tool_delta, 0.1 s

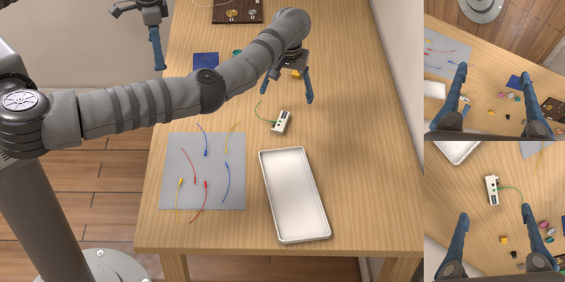R 169 971 1081, 3 100 8, -94 -1 35, 124. L -197 850 1142, 0 100 0, -20 0 98, 124. Camera 1872, -4 73 68, 100 5 0

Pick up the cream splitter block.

R502500527500500500460 L500500500
